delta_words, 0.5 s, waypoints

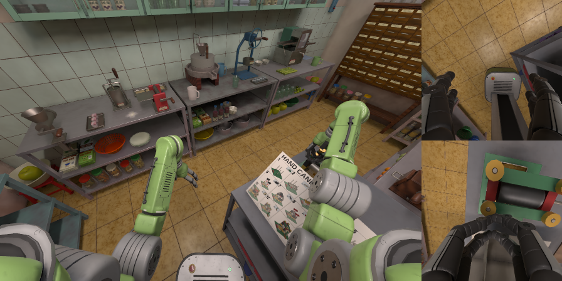R 489 538 403, 0 100 -1, 63 0 -77, 0, tips 16 -2 144, 18 5 143, -18 5 147, -18 -6 147. L -143 624 324, 0 100 0, 100 0 -1, 126, tips 18 74 147, 18 -74 147, -18 -74 147, -18 74 147. Base. Camera 712, 0 72 69, 100 0 0

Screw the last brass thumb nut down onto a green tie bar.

R right 5 up 9 away 2 ccw 2 open 18t502479502i500518502m500518499r500483500 L right 1 tipaway 0 B500500500
